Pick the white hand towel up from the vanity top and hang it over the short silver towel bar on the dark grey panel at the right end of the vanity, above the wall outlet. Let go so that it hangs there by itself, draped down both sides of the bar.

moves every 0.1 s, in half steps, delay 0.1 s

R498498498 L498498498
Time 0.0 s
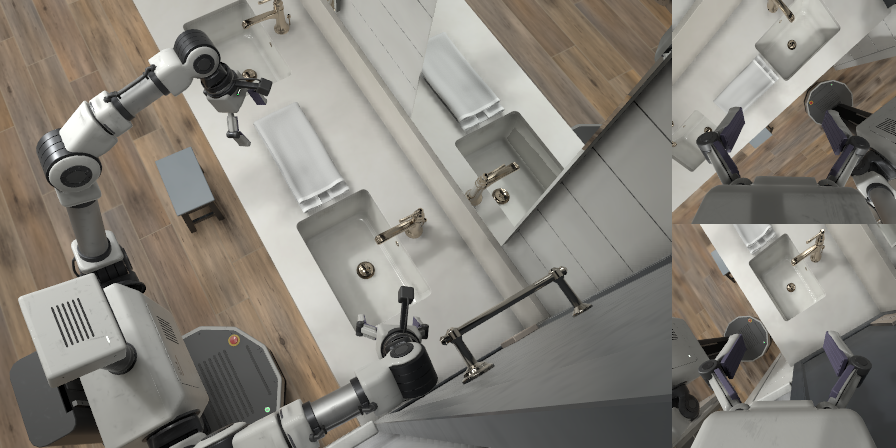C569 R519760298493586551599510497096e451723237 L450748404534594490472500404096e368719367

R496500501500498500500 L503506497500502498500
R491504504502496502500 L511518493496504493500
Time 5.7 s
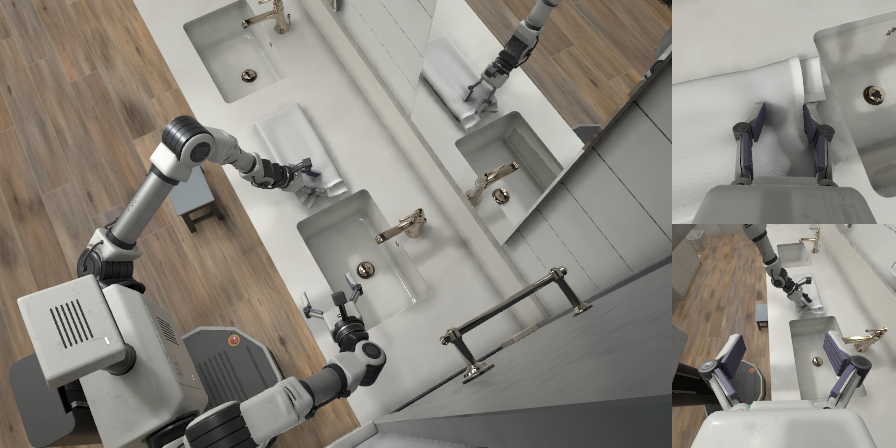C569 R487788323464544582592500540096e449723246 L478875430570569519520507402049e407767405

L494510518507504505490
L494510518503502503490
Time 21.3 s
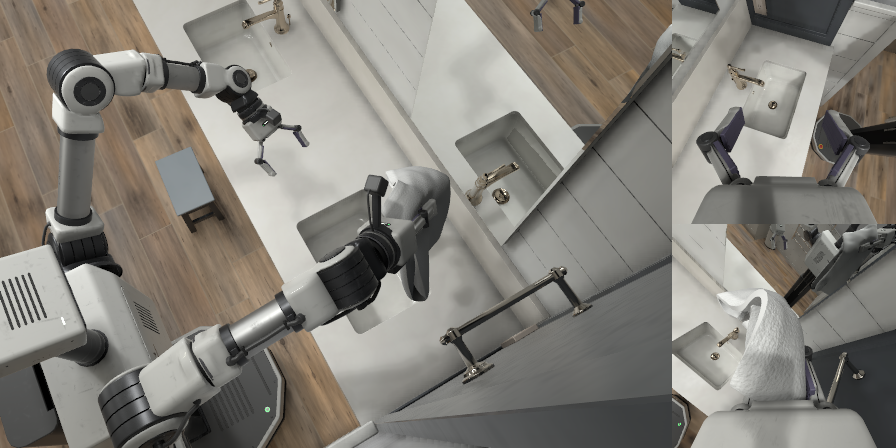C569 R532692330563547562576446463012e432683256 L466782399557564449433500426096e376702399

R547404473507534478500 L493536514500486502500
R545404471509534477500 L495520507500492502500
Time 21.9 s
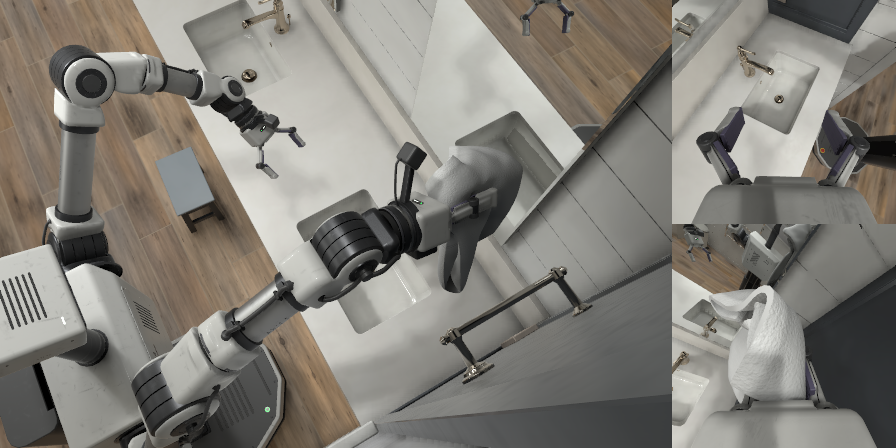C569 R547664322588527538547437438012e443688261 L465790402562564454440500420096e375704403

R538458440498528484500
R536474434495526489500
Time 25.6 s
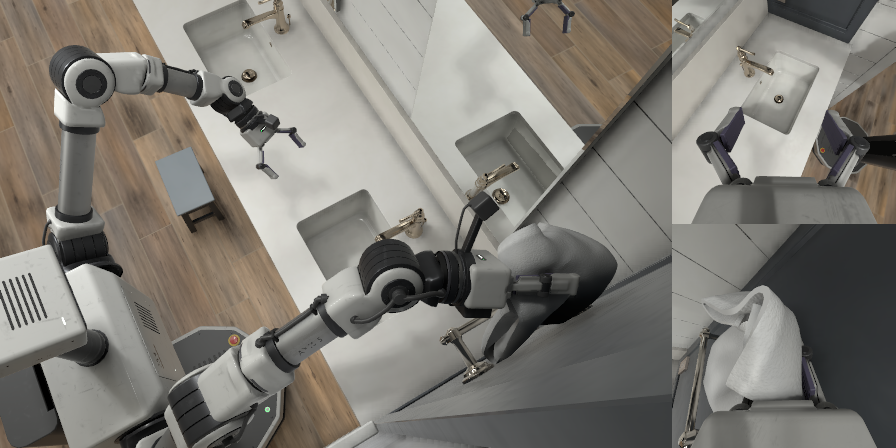C569 R565663292598519502516421441012e450689255 L465790402562564454440500420096e375704402

R494564499483490508500
R494562501481488506500
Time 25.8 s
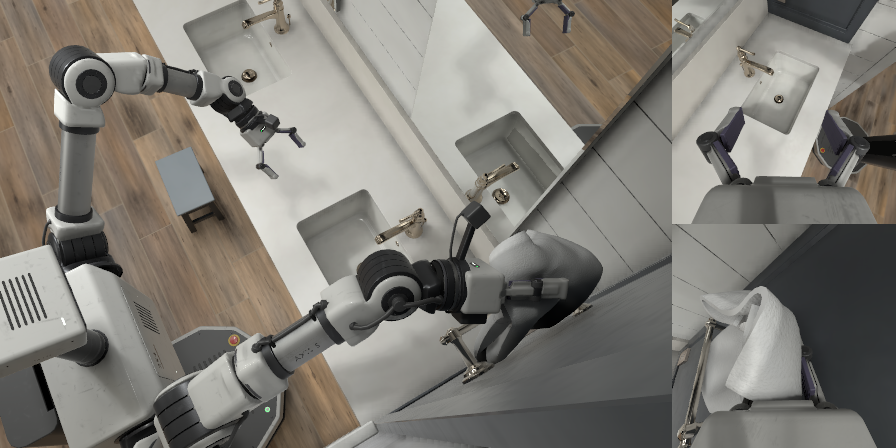C569 R564670292597522505521419446012e446687253 L465790402562564454440500420096e375704402

R493558506477486505500
R490556508472486504500
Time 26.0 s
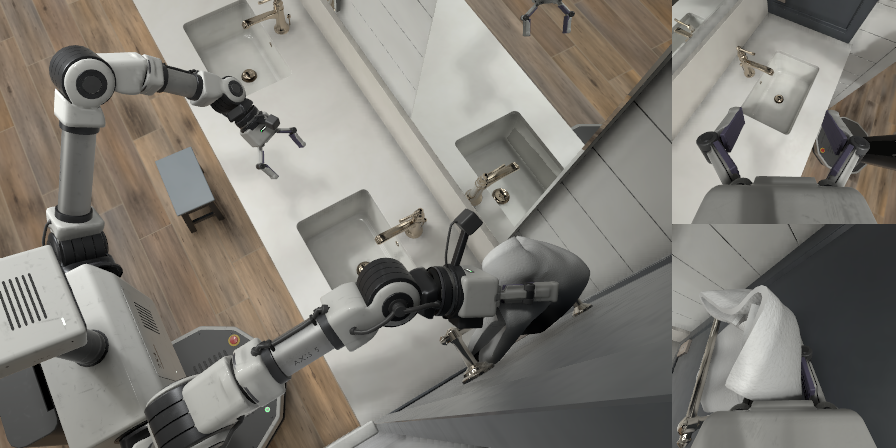C569 R564679293596525508526415454012e444685251 L465790402561564454440500420096e375704402

R486554511468484503500
R487554513468482503500
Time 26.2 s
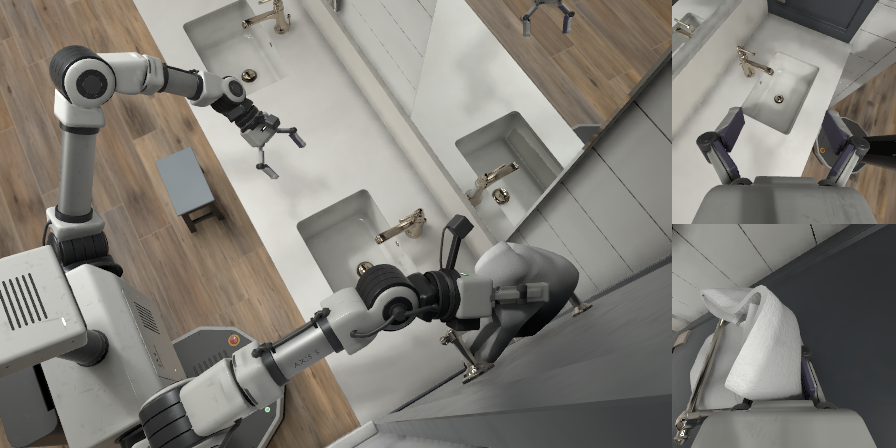C569 R563685295596527511529411465012e442684250 L465790402561564454440500420096e375704402

R487554515468482503500
R487550515468484503500
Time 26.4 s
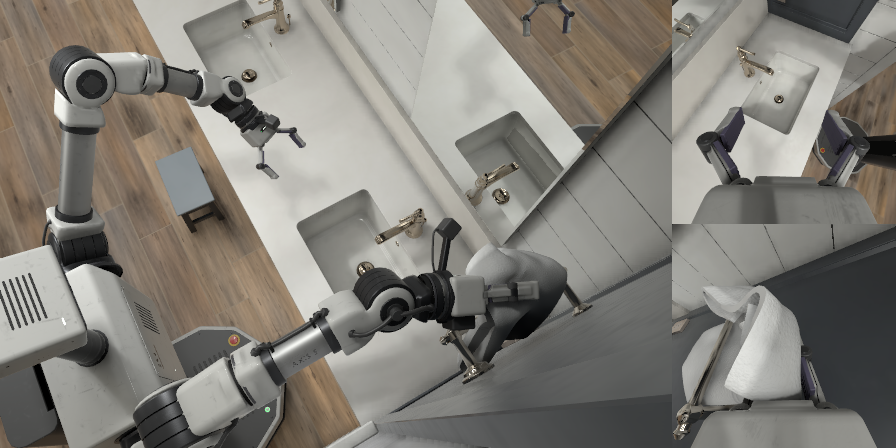C569 R561691297594530514532408477012e441684251 L465790402561564454440500420096e375704402

R487548515466484502500
R486546518466484502500
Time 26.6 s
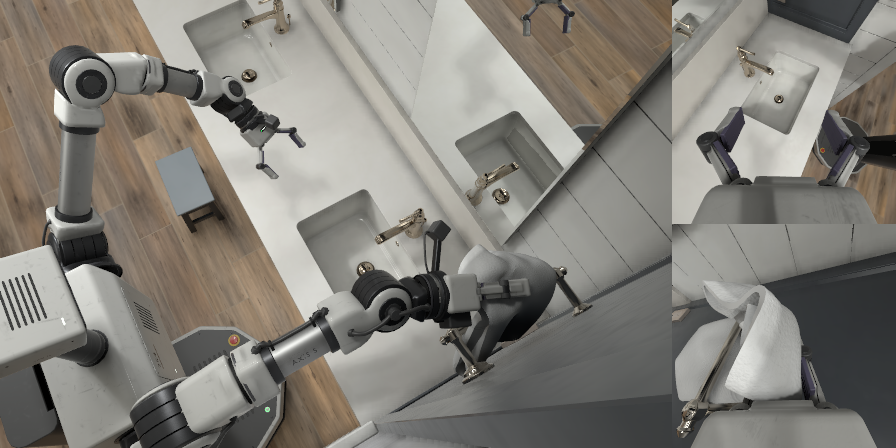C569 R561695298594532515534407486012e441684251 L465790402561564454440500420096e375704402

R484542520466484502500
R482540518465486500500
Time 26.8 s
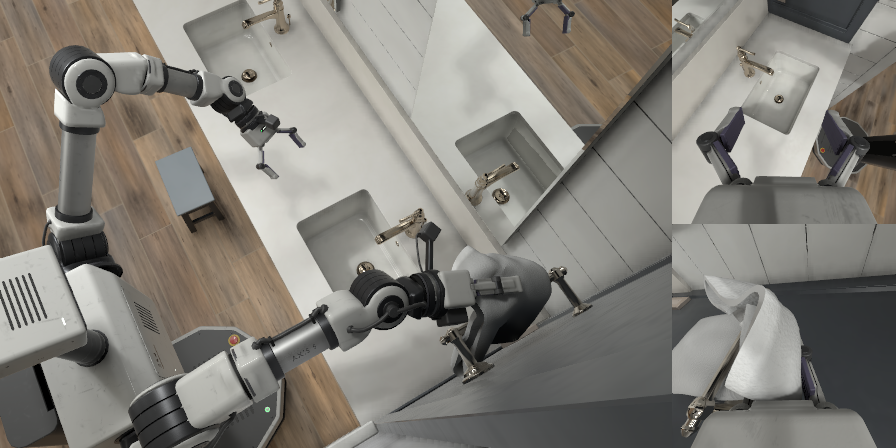C569 R559702301592535516534406503012e439684253 L465790402561564454440500420096e375704402

R484538518465486500500
R486536518465486500500
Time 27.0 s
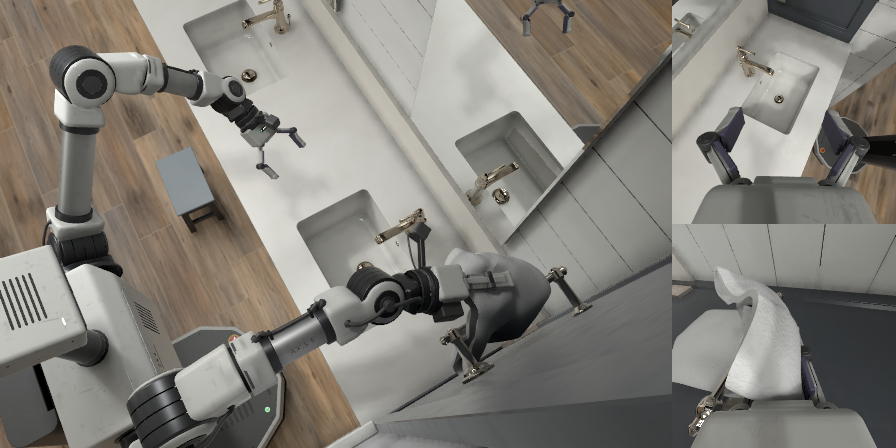C569 R558705303592536516534407514012e439684254 L465790402561564454440500420096e375704402

R487536515465486500500
R488538511465484500500
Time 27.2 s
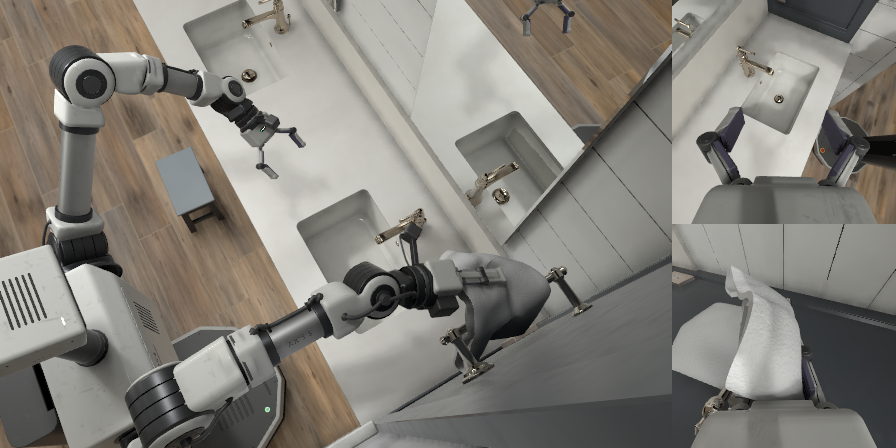C569 R556710306591538516532410530012e438685257 L465790402562564454440500420096e375704402

R490536508466484502500
R493530506470486503500
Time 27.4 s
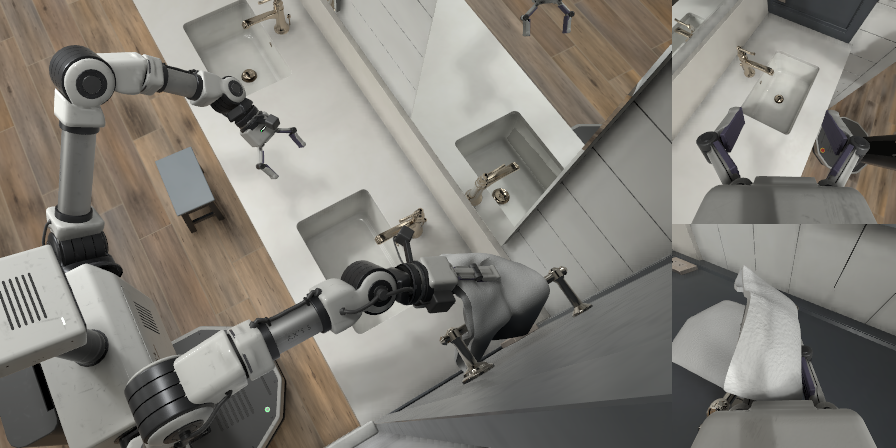C569 R555713307590539516531413539012e438685258 L465790402562564454440500420096e375704402

R495524503476488501500
R496518501482490500500
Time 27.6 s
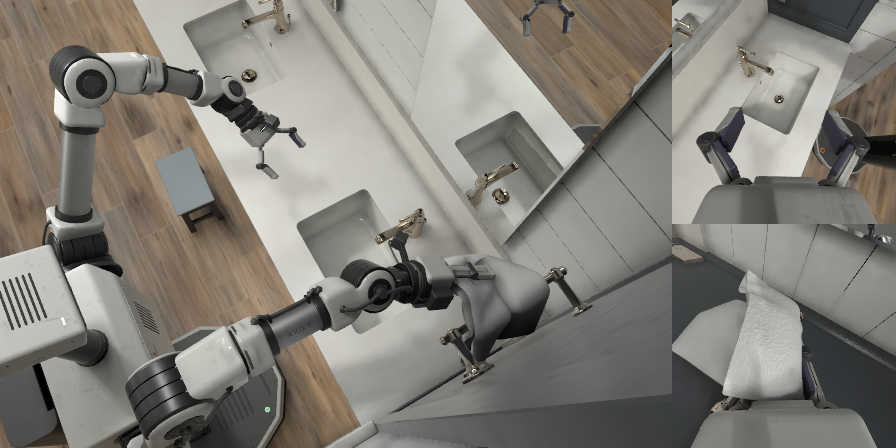C569 R555716308589542516529419550012e438685259 L465790402562564454440500420096e375704402

R496510499488494501500
hold
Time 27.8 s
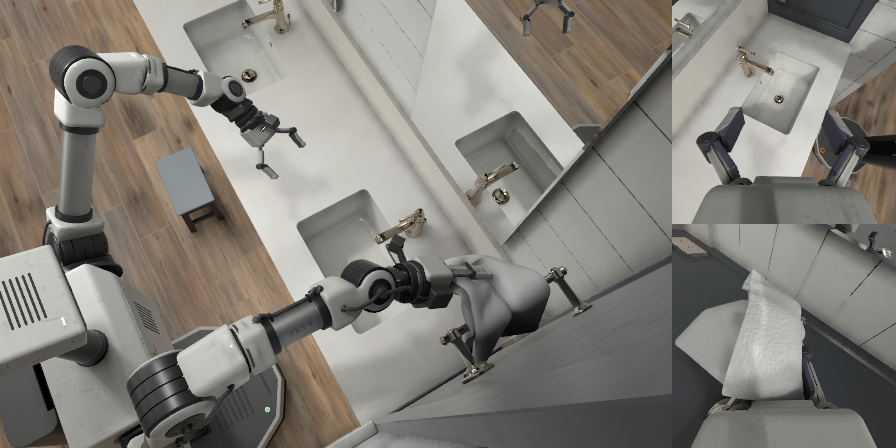C569 R554719308589543516527422557012e438685260 L465790402562564454440500420096e375704402

R497502497496498501500
hold
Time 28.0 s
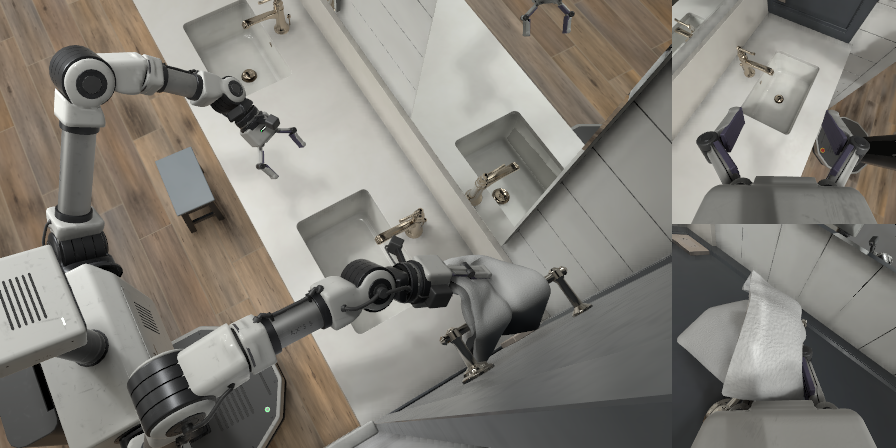C569 R554719309588544516527423558012e438685260 L465790402562564454440500420096e375704402

hold
hold
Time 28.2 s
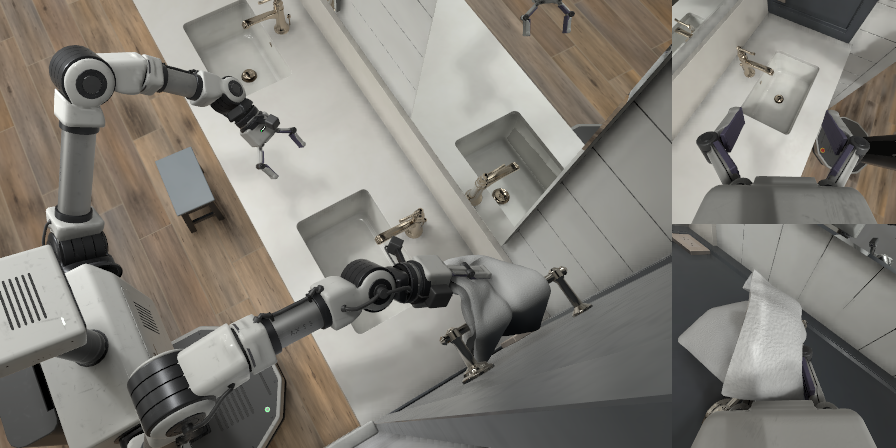C569 R554719309588544516527424559012e438686260 L465790402562564454440500420096e375704402

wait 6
R497500497498498498500
R497500497498498498511
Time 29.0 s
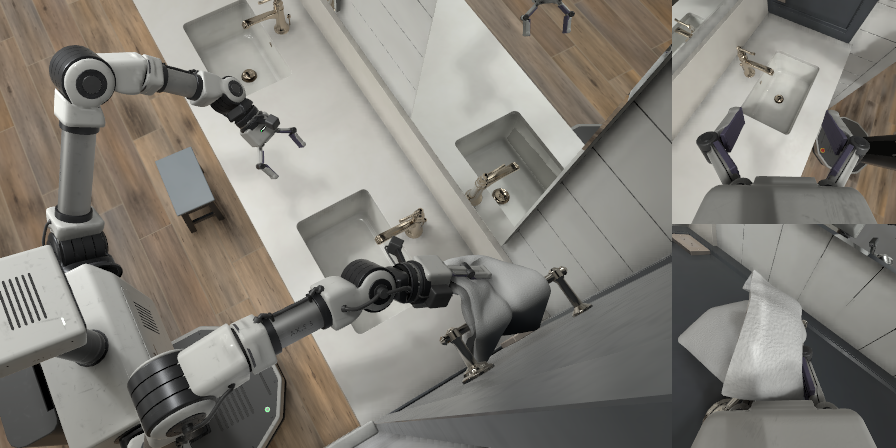C569 R554719309588544517527424559012e438685260 L465790402562564454440500420096e375704402

R498500498494498499500
R496500501492496500529
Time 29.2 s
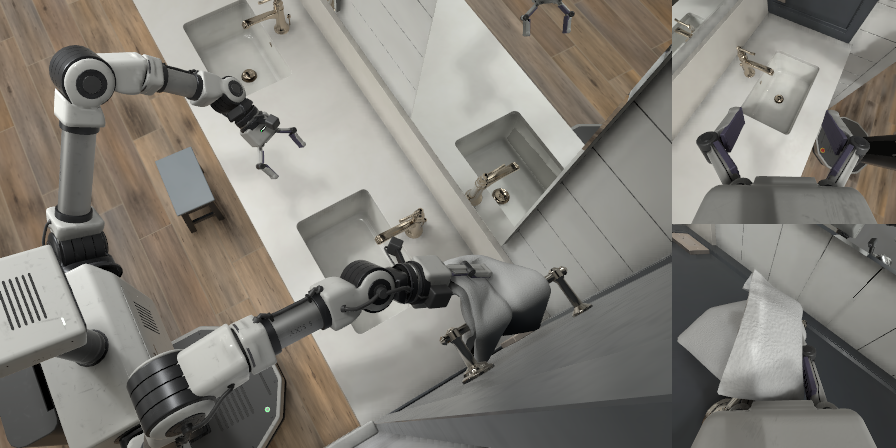C569 R554720309588544516526425561023e438686260 L465790402562564454440500420096e375704402

R494502501490494500500
R490506500488494501526
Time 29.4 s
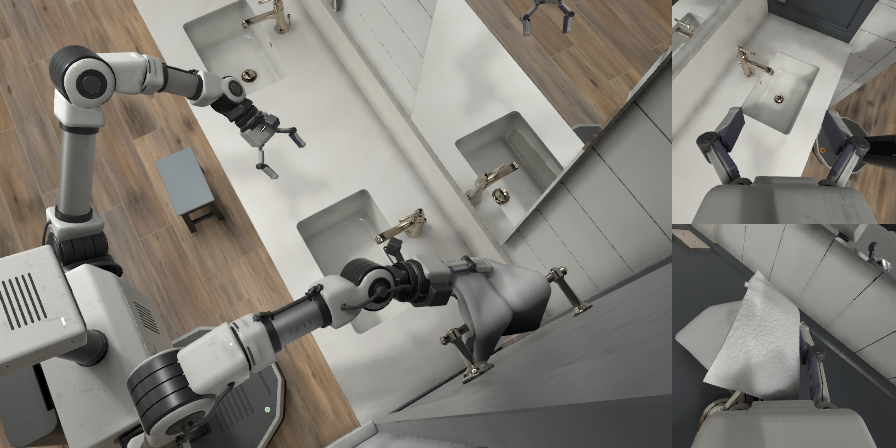C569 R554720309588544516525426563045e438686260 L465790402562564454440500420096e375704402

R484512500488492503500
R475520499491490504500
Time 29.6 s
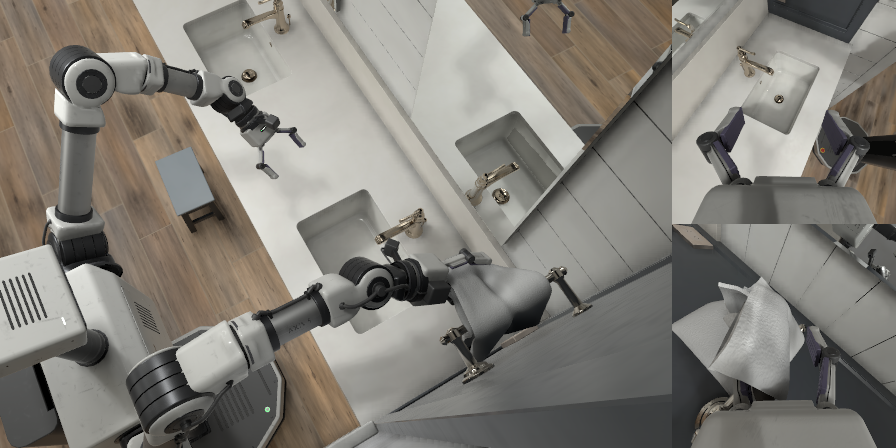C569 R553721310588545516524430567061e437686261 L465790402562564454440500420096e375704402

R467528497491490506500
R460534495490488508500
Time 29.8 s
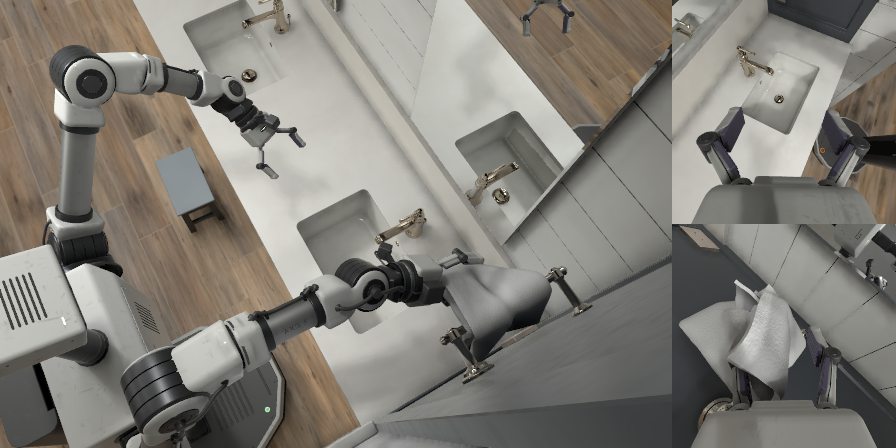C569 R549724310586548518522433571060e434685261 L465790402561564454440500420096e375704402

R456538496490488508500
R454542498490486510503
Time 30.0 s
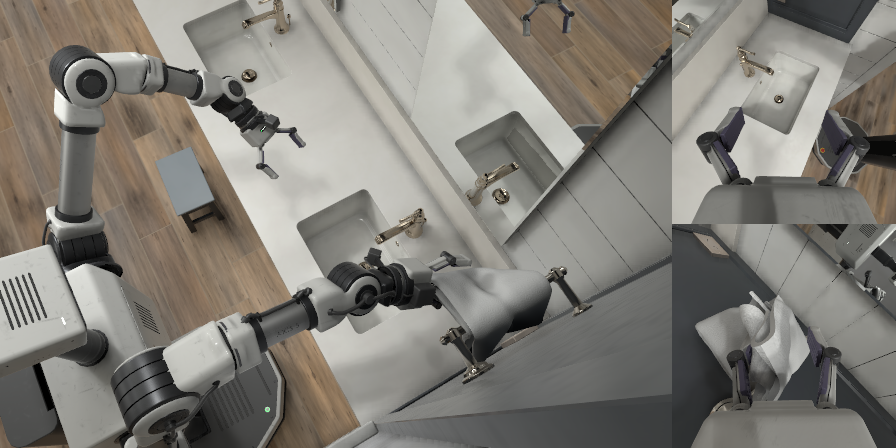C569 R546727310584551520521436574060e433684261 L465790402561564454440500420096e375704402

R453544502490482512500
R453550509490480512511
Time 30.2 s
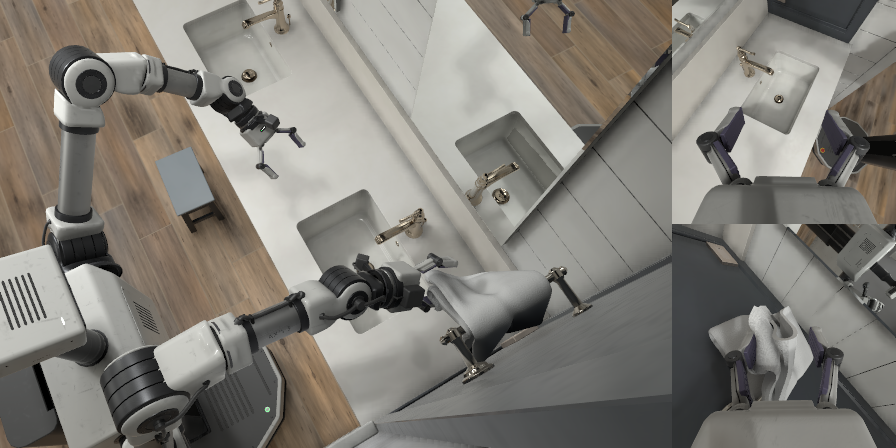C569 R539733311580555523518440578064e428683261 L465790402562564454440500420096e375704402

R450554515493476514500
R448558522493472514512
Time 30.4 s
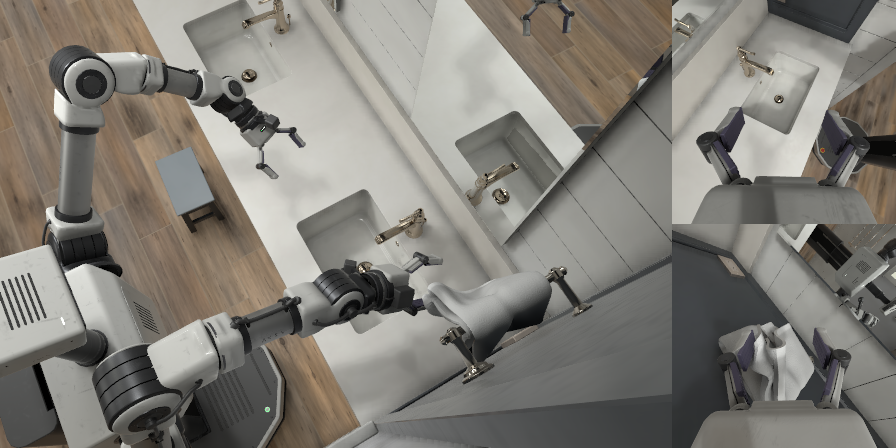C569 R534739313575560528515444581075e426683262 L465790402561564454440500420096e375704402

R448560526493470516500
R449558528493468516511
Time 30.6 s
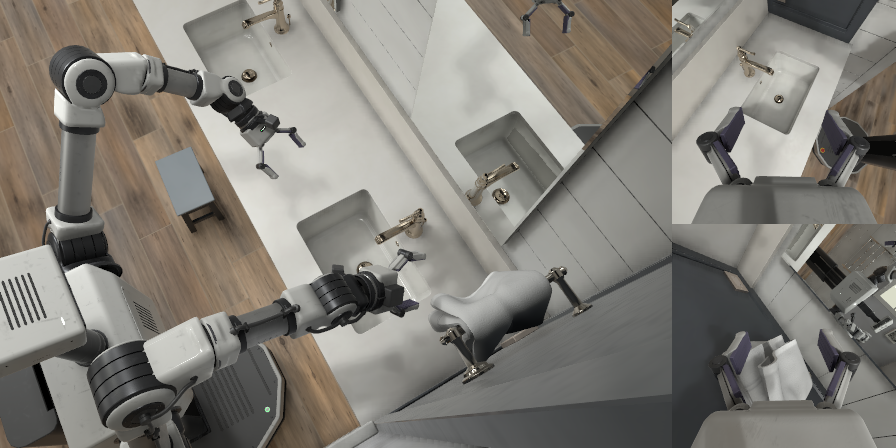C569 R529746316569564534509447584086e425684263 L465790402561564454440500420096e375704402

R455552527495470513500
R462544521496476511500
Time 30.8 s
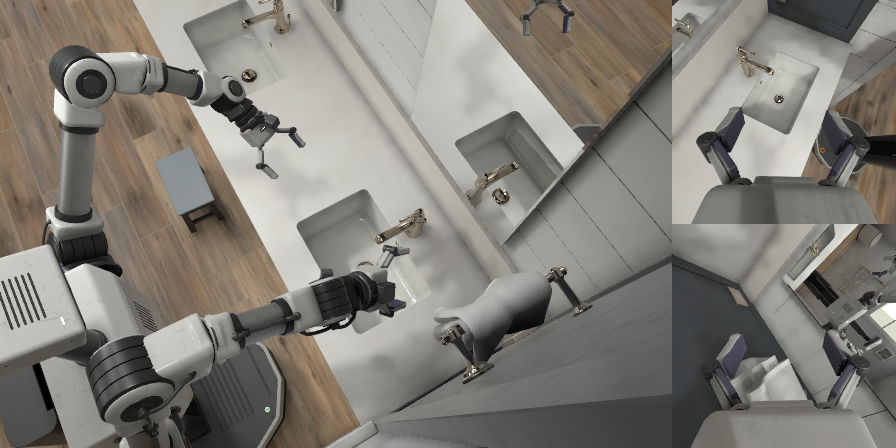C569 R525750318564567538503449586096e424684264 L465790402562564454440500420096e375704402

R472532514496482509500
R481520508497488507500
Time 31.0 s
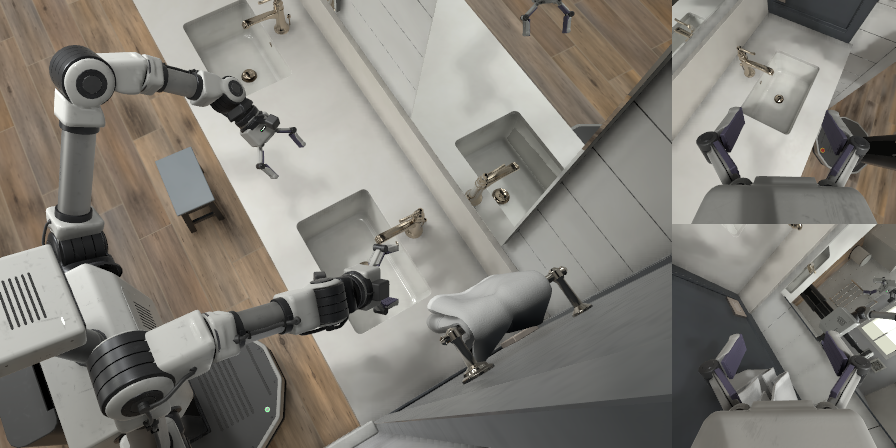C569 R521755321558570541498450587096e424684266 L465790402561564454440500420096e375704402

R490508502501494504500
hold
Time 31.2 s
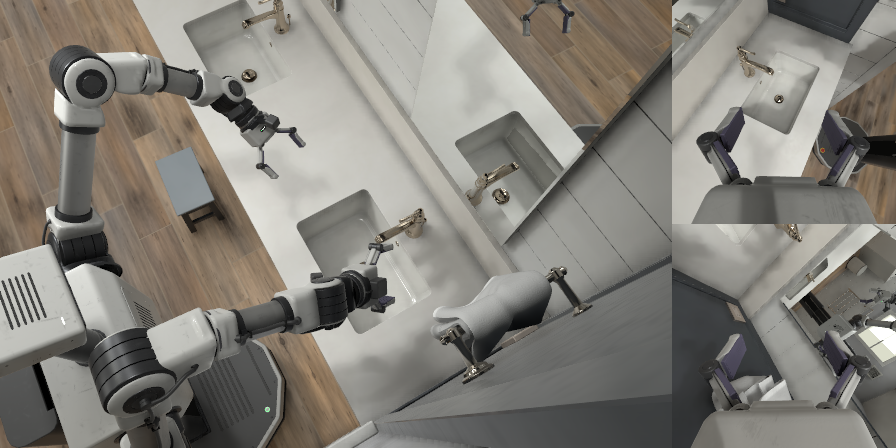C569 R520756322555571543496451587096e424685267 L465790402562564454440500420096e375704402

hold
hold
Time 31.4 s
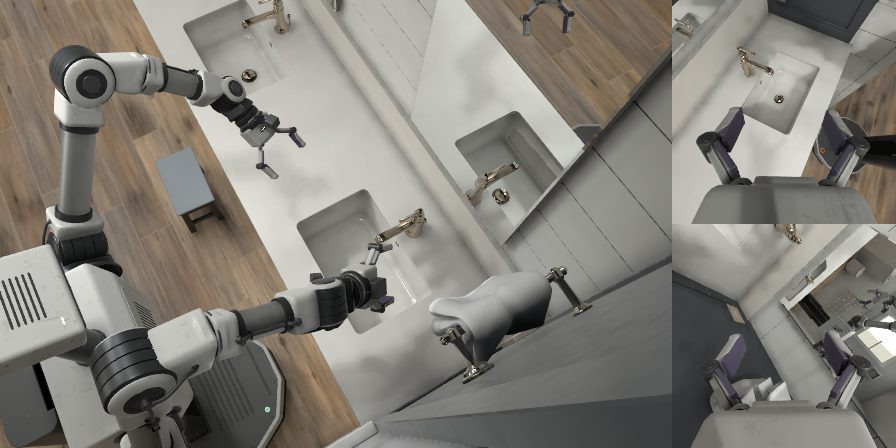C569 R520756322555571543496450587096e424685267 L465790402562564454440500420096e375704402

hold
hold
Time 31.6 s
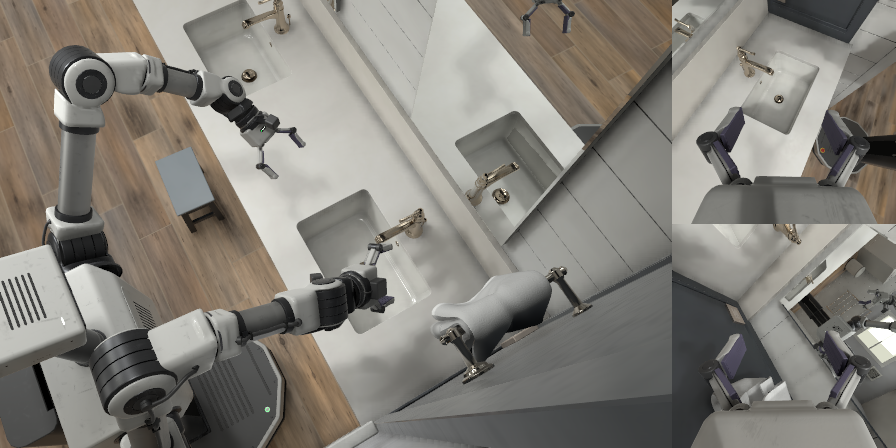C569 R520756322555571543496450587096e424685267 L465790402562564454440500420096e375704402

hold
hold
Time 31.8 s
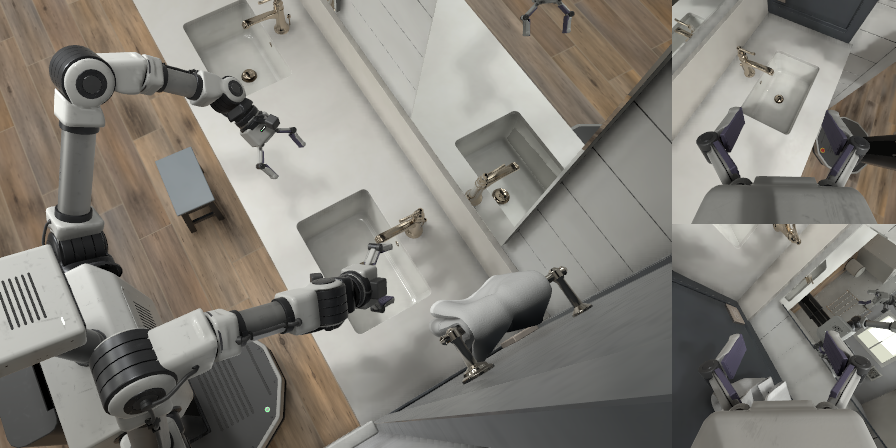C569 R520756322555571543496450587096e425685267 L465790402562564454440500420096e375704402

hold
hold
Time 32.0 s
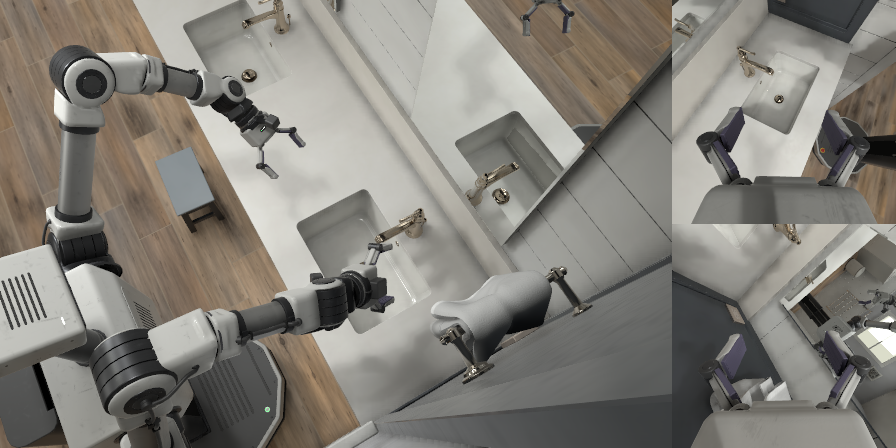C569 R520756322555571543496450587096e425685267 L465790402562564454440500420096e375704402

hold
hold
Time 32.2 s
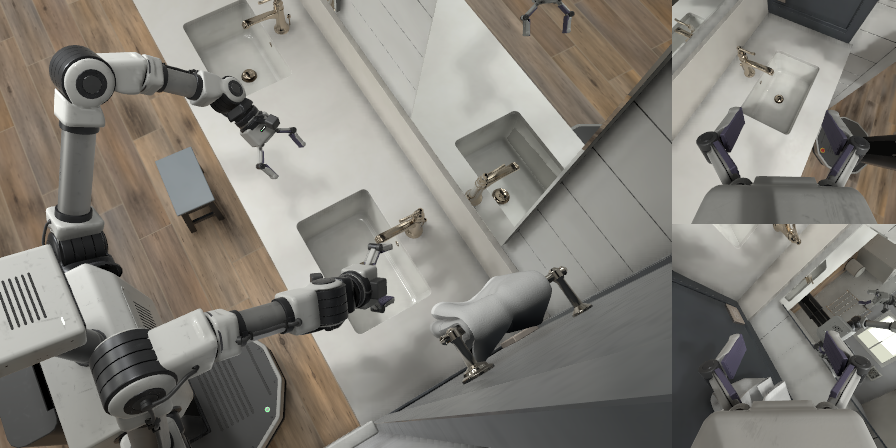C569 R520756322555571543496450587096e425685267 L465790402562564454440500420096e375704402

hold
hold
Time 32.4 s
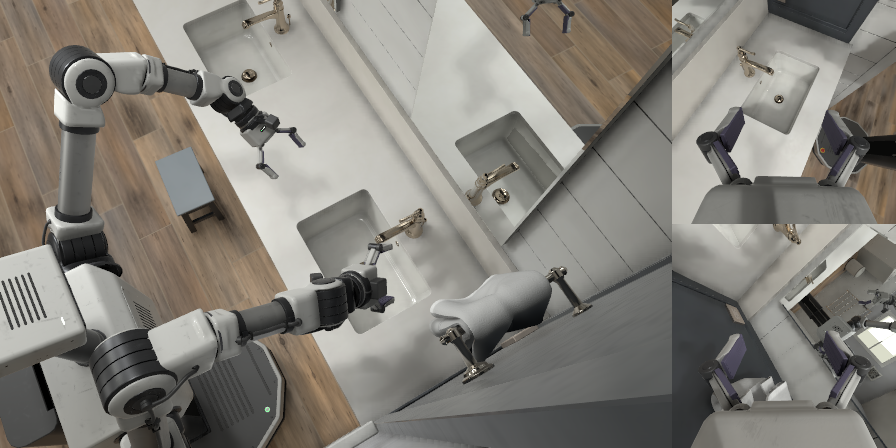C569 R520756322555571543496450587096e425685267 L465790402562564454440500420096e375704402

hold
hold
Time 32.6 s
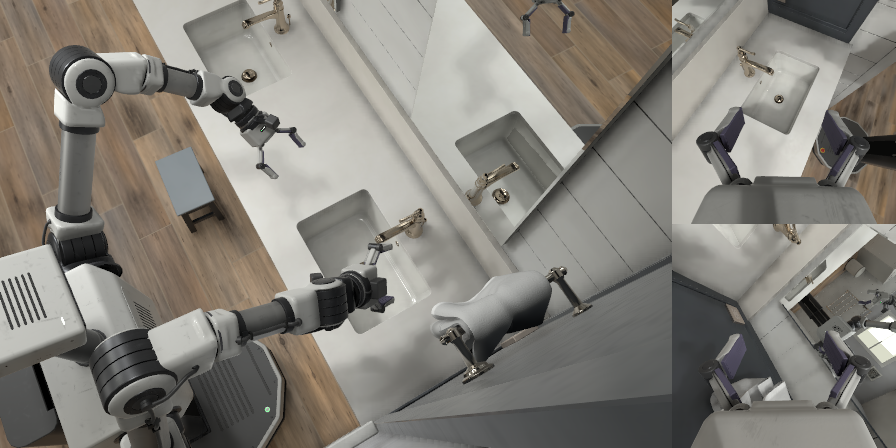C569 R520756322555571543496450587096e425685267 L465790402562564454440500420096e375704402

hold
hold
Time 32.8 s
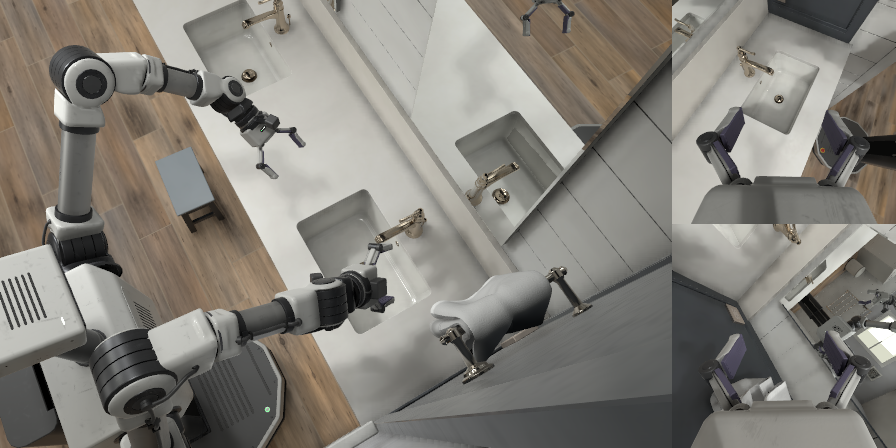C569 R520756322555571543496450587096e425685267 L465790402562564454440500420096e375704402

hold
hold
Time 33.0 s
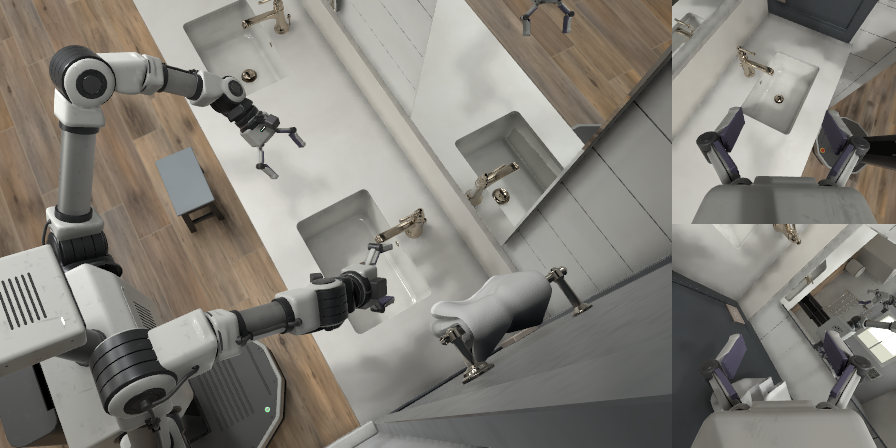C569 R520756322555571543496450587096e425685267 L465790402562564454440500420096e375704402

hold
hold
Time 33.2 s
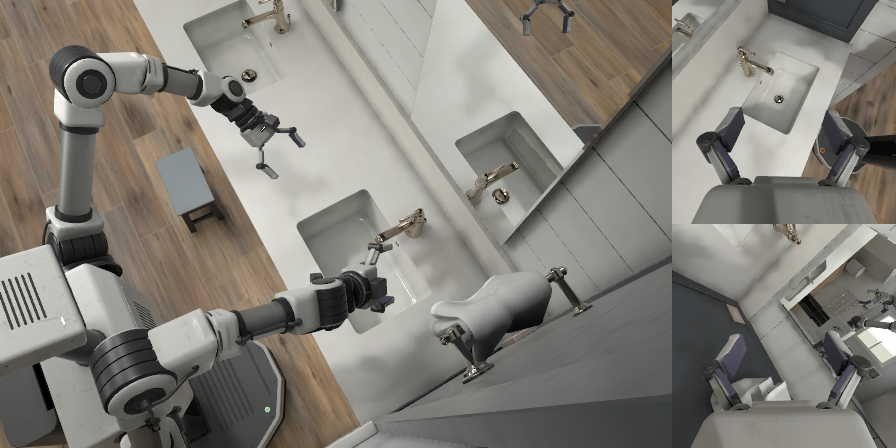C569 R520756322555571543496450587096e425685267 L465790402562564454440500420096e375704402

hold
hold
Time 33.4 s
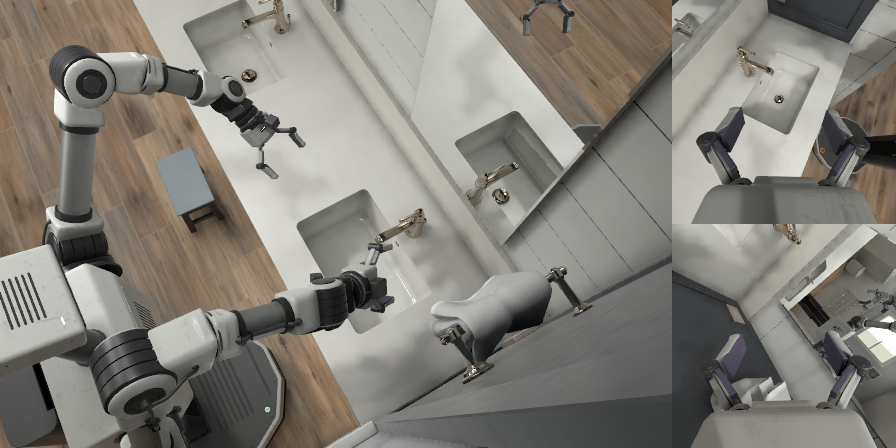C569 R520756322555571543496450587096e425685267 L465790402562564454440500420096e375704402

done
